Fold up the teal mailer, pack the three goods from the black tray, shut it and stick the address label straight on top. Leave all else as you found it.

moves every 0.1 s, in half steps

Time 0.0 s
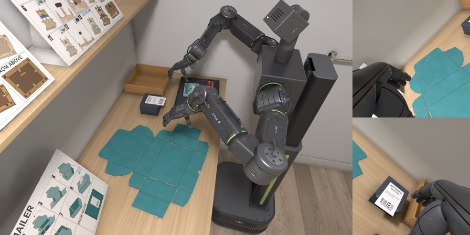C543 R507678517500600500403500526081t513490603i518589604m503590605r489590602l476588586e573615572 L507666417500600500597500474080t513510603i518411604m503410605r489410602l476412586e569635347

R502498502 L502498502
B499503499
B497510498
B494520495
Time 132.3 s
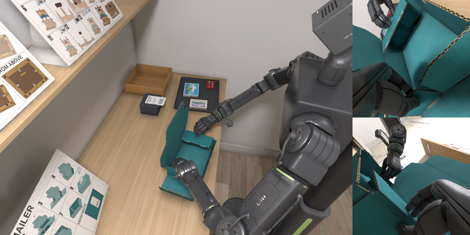C543 R536720452442575469449437441022t513523604i518558605m503557605r489556602l477556592e632665499 L508727400463593507481500402000t513462603i514452604m506462553r491464547l482465543e549667310

R490504491542498488500t501501500
R490506491545496489500i500500501
R488510492546494491500t500499500i500501500
R487512494544492491500
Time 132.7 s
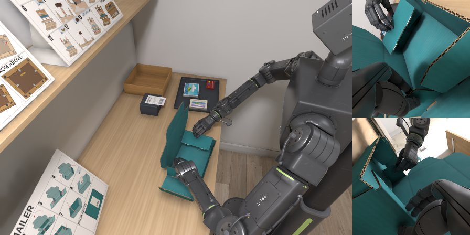C543 R534722451448584488448457426025t513521604i518559605m503558605r489556602l477555592e626658504 L508727400463593507481500402000t514462603i514453604m506462553r491464547l482465543e549667310

R487514494545492493500
R489520498545490495500t500501500
R489524500545490500500
R488530502546488502500
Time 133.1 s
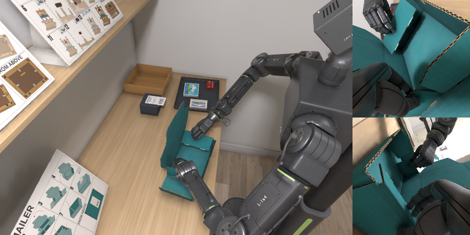C543 R533722451448585507452478415030t513519605i517563605m503558604r489556602l477555592e614649507 L508727399463593507481500402000t514462603i514453604m506462553r491464547l482465543e549667310

R489538504545486506500
R486546508544484509500i501495500
R487552511540484510500t500507499i501492500
R488550513530488505500t500512498i502489499m501499502r500499500
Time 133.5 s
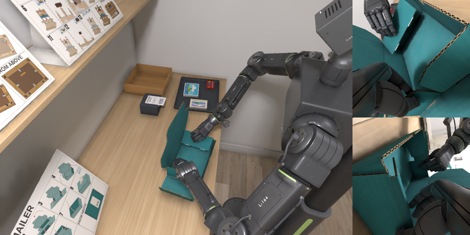C543 R531723450439577520462494408033t513516605i514568605m502555601r489556602l477555592e608647507 L508727399463593508481501402000t513462603i514452604m506462553r491464547l482465543e549667310

R489548517
R493504505499500498500 L495504504
Ri504487500r500499500
hold
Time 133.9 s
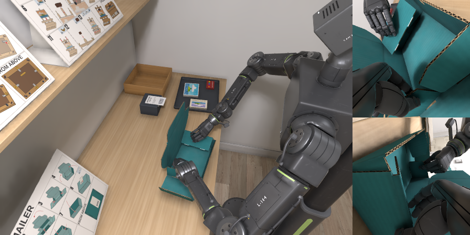C543 R531723450438576519463493407033t515516605i515567606m503556603r489554602l477555592e609648507 L508728400463593507481500402000t514462603i514453604m506462553r491464547l482465543e549668310

L496502501500500500500
hold
hold
R501512502r500499500
R501514502
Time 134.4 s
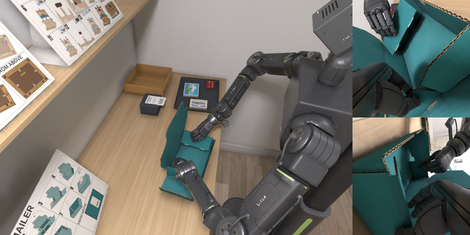C543 R530723450438576519463493407033t515516605i516567606m503555604r489554602l477555592e608647507 L508727400463593508481501402000t514462603i514453604m506462553r491464547l482465543e549667310

R501518502
R501520502r500499500
Rt499512498
Rt499510498i502489498m501501501
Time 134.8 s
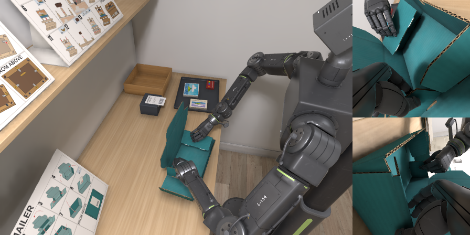C543 R531723450438576519463493407033t514516605i515567606m503555603r489553602l477555592e609648507 L508727400463593508481501402000t514462603i514453604m506462553r491464547l482465543e549667310

Rt499509499i502490499
hold
Rt499513498i502488499m501500502
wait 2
L496500500
Rt499512498 L492498501
Ri502489499 L492498501
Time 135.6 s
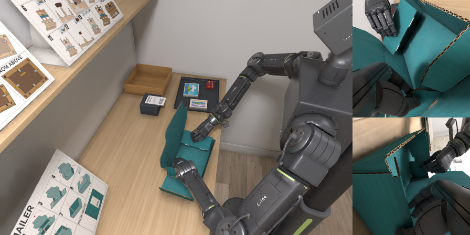C543 R531723450437576519463493407033t514516605i515567606m503556604r489552602l477555592e609648507 L507727400463593508481501402000t514462603i514453604m506462553r491464547l482465543e548667310

Rt499511498
Ri502490499
Rt499510498
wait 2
Rt500513498i502488499 L494498500t503488495i502513495
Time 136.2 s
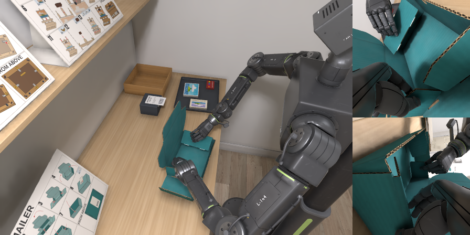C543 R531723450437576519463493407033t514515605i515567606m503556604r489552602l477555592e609648507 L507727400463593508481501402000t514462603i514453604m506462553r491464547l482465543e548667310

L492496501t500501500i500501500
L490494502i500499500
L492492501t501501500i500498500
R500518504i502489499 L494478502t501501500i500498500
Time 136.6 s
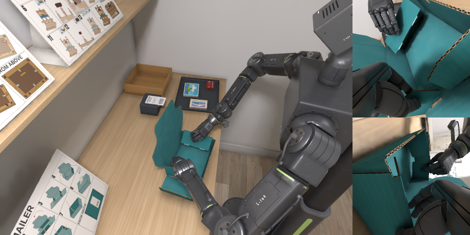C543 R531723450437576519463493407033t514516605i515566606m503556604r489552602l477555592e609648507 L506725400463593508481501402000t514464604i513451605m506462553r491464547l482465543e547667310

Rt499511498 L498460501500498500500t501502500i500498500
Rt499510499i502490499 L505440496501492497500t500513500i500491500m500501503r500501503l500501503
Rt499509499 L512428493502482495500t499519500i499485500
Ri502491499m501501501 L516438492503472492500t498521501i499483501m500501507r500501506l500502505
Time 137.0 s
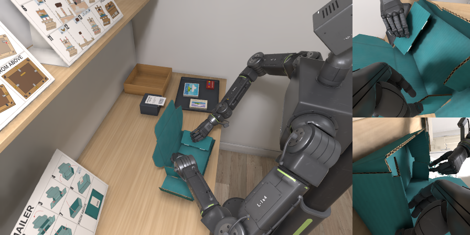C543 R531723450437576519463493407033t514515605i515566606m503556604r489552602l477555592e609648507 L506717399464593506486501401008t514474604i513443605m506463555r491465549l481466545e547665308

Rt499508499 L516460492505464490500i500489500m500501506r500501504
L517478493506458487500i500496500m500500505r500500503l500500502
Rt499507499 L517488495508456486500t500503500m500500503r500500502l501500501
Rt500511498i502490499m501500501 L517490495506456489500l501500501
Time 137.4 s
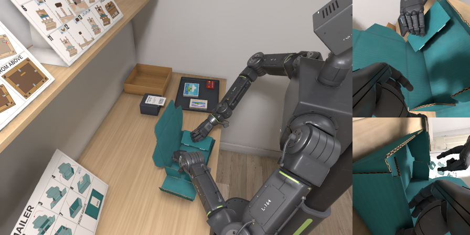C543 R531723450438576519463493407034t513515605i515567606m503556603r489552602l477555592e609648507 L510711398470595502509505401027t512488605i513432605m506464561r491466553l481467548e551667306

Rt500512498i502489499 L517494493506458489500r500500502l501500502
Rt500513498m501499501 L515496494506458489500
Ri502488499 L516498496506456489500
L516498496506456489500r500501501
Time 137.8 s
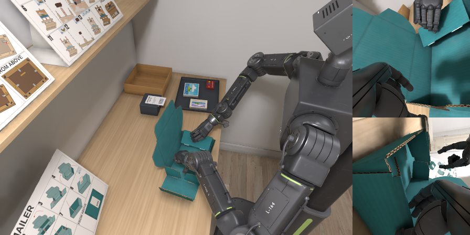C543 R531723450438576519463493407033t514516605i515567606m503556603r489552602l477555592e609648507 L513710397476597499534507406027t513488605i513433605m506464562r491465555l482467550e558671306

L516500496507456491500
L514500497508456493500
L514504497508456493500
L514504499508456493500
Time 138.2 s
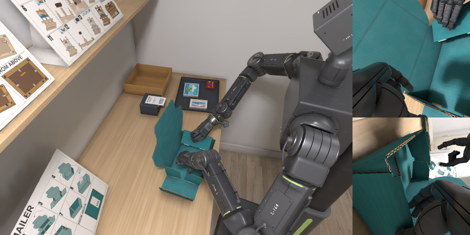C543 R531723450438576519463493407033t514516605i515567606m503556604r489552602l477555592e609648507 L515710396482598499558509419027t513488605i513433605m506464562r491466556l482467550e565677309

L514506499507456495500
Rt500512498 L514508499507456495500
L515510501507456497500
L513512501507456497500
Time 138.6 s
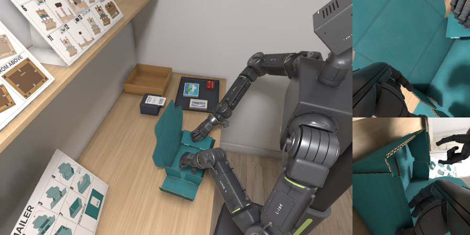C543 R531723450438576519463493407033t514516605i515567606m503556604r489552602l477555592e609648507 L518711395486599499577510437027t513488605i513433605m506464562r491466556l482467550e574682314

Ri502489499 L513512501508456499500
L513514501508456499500
L513514501508456499500
L511514502508456499500
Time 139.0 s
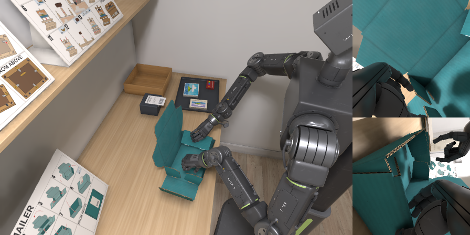C543 R531723450438576519463493407033t514516605i515567606m503556604r489552602l477555592e609648507 L521713395487599501591512460027t513488605i513433605m506464562r491466556l482467550e584686321

L511512502508458499500e562516553
L509508501506470498500e549510543
hold
L500502500
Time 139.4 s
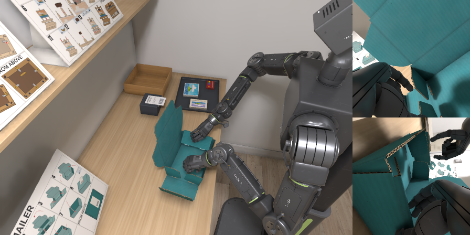C543 R531723450437576519463493407033t514516605i515567606m503556604r489552602l477555592e609648506 L522714396488599503597512479027t513488605i513433605m506464562r491466556l482467550e592688328

hold
hold
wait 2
Lt500505500i500493499m499499504
Lt500519499i501479496m498490520r500499512l500501505
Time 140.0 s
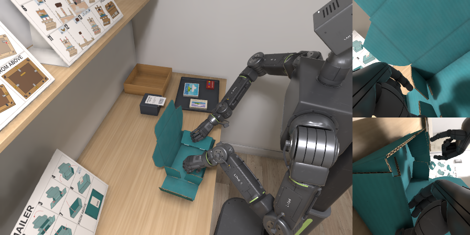C543 R531723450437576519463493407033t514516605i515567606m503556604r489552602l477555592e609648506 L522715395488599503597512479031t513490605i513429605m505464564r491467556l482467550e592688328

Lt500533492i503466490m498460534r498479536l499496523
Lt499534487i505467487m498434526r496444539l495467538
Lt500526486m499435509r497429522l491434520
Li503488492r500445501l492433499
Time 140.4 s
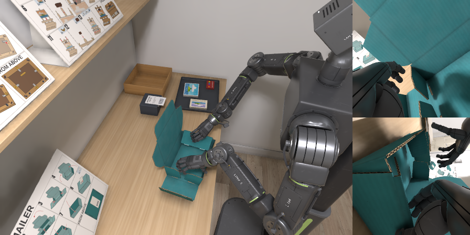C543 R531723450437576519463493407033t514516605i515567606m503556604r489552602l477555592e609648506 L522715395488599503597512479080t512527593i517394592m503399595r488409597l474424588e592688328

Lm501483494l497457485
Lt500502497i500497498r501487493l501486489
L498506501l501495494
R499514503 L500524506
